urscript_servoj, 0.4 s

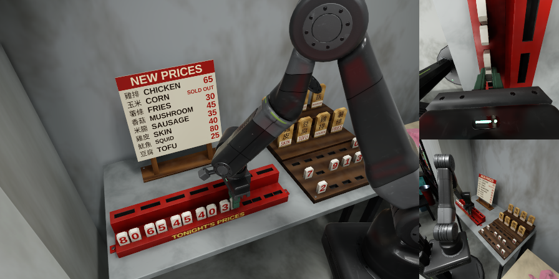R joints -72 42 103 0 34 -40, 253 374 23, 0 0 -100, 93 36 0, 13. Torso joints 490. Base. Camera -294 399 685, 79 5 -61, 3 -100 -5
servoj([-1.2491, 0.7391, 1.8034, 0.0018, 0.5999, -0.6895])
rq_move(225)
set_torso([0.490])
set_base([0.000, 0.000, 0.0000])

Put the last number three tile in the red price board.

servoj([-1.2477, 0.7296, 1.8017, 0.0020, 0.6112, -0.6912])
rq_move(190)
set_base([0.000, 0.000, -0.0001])
